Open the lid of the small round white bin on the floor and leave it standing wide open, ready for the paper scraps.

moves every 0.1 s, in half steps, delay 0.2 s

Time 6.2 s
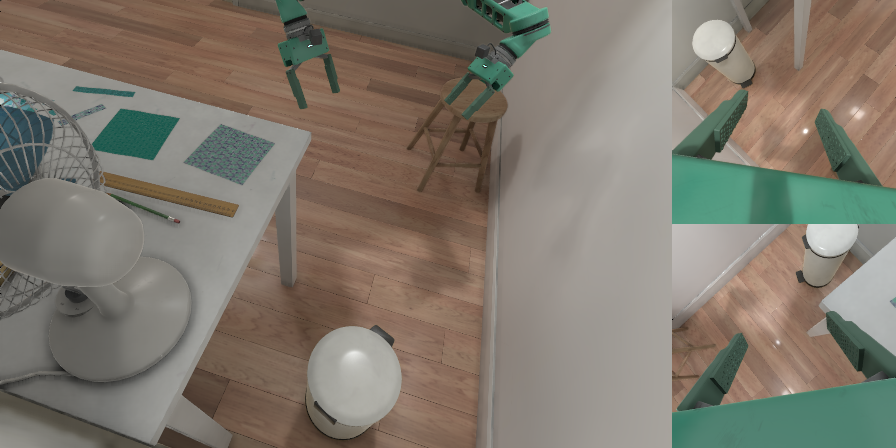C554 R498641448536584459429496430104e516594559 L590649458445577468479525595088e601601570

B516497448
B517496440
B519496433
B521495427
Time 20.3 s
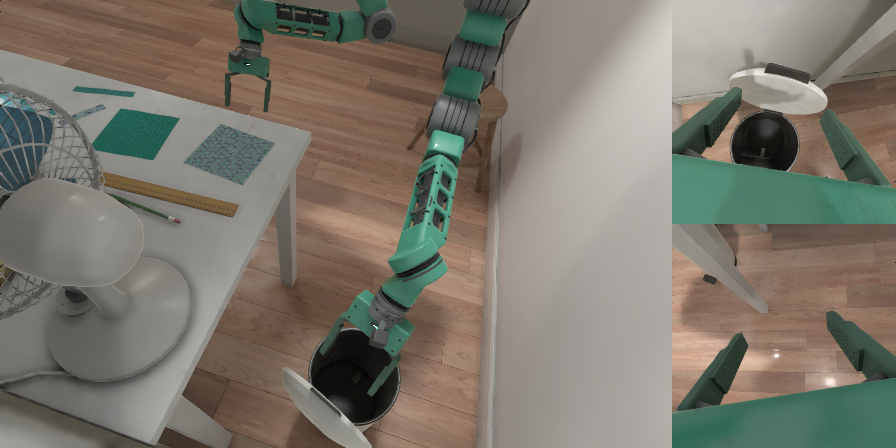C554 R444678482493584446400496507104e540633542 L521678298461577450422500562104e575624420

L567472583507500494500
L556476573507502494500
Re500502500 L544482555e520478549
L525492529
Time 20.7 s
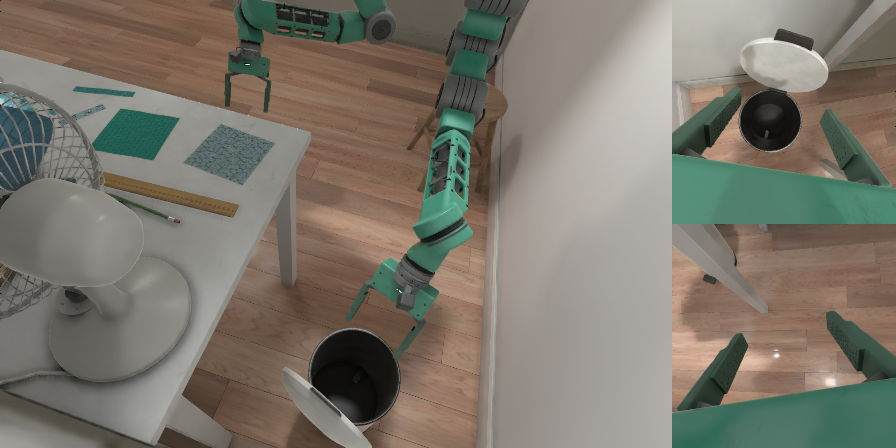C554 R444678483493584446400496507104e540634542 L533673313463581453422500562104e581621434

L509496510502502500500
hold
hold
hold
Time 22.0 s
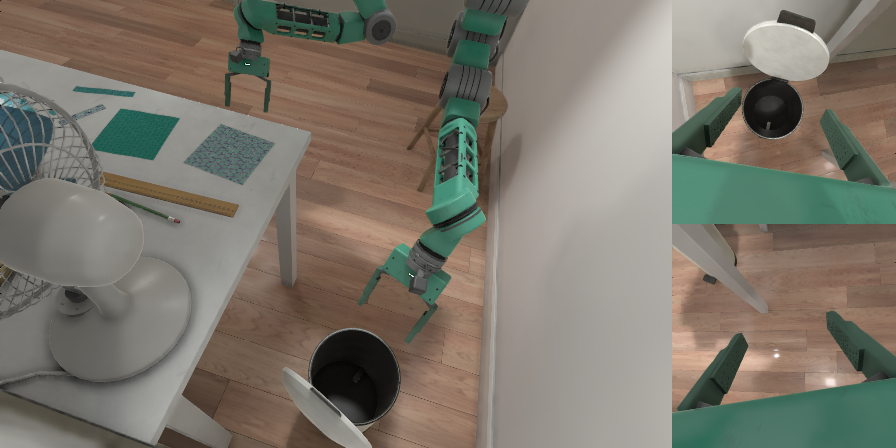C554 R444678482493584446400496507104e540634542 L537672317463582455423500563104e582619437

hold
hold
hold
hold
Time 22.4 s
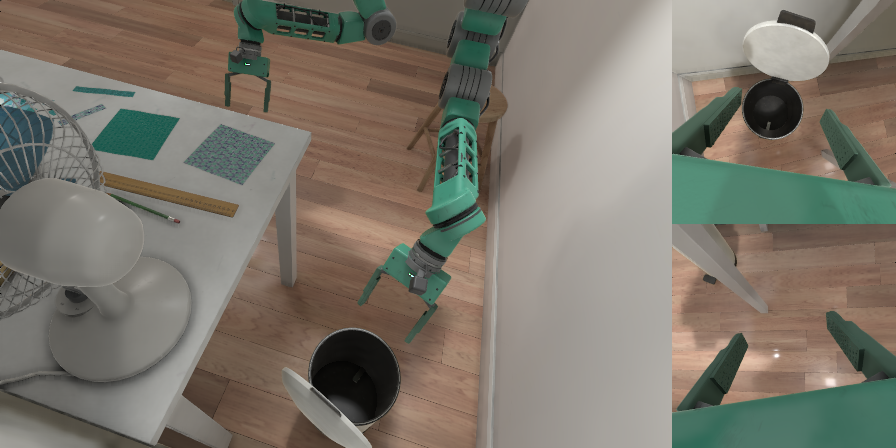C554 R444678482493584446400496507104e540634542 L537672317464582455423500563104e582619437

hold
hold
hold
hold
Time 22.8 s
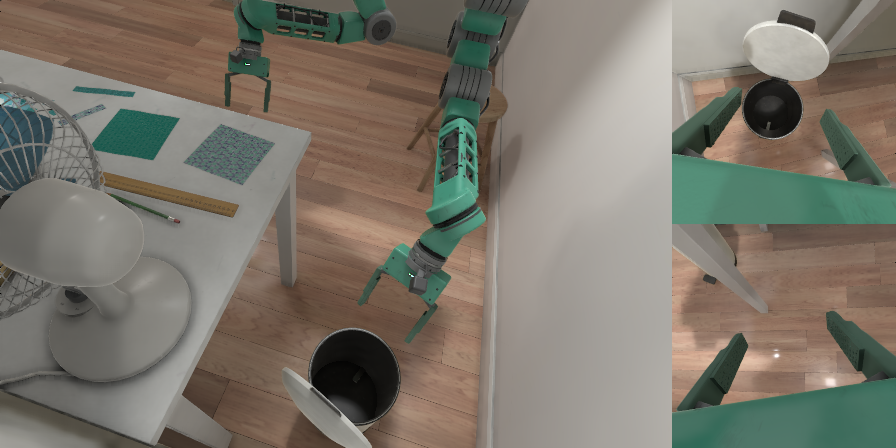C554 R444678482493584446400496507104e540634542 L537672317464582455423500563104e582619437

done
